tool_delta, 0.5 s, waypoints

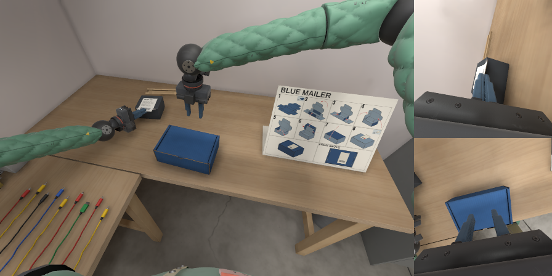R -45 454 529, 0 100 1, 96 0 -29, 38. L -312 575 686, 56 17 81, -1 98 -20, 0. Base. Head 2 48. Camera 657, 0 75 66, 100 0 0

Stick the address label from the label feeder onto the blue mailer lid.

R500500501500500500500 L512435484507501505500 E501500
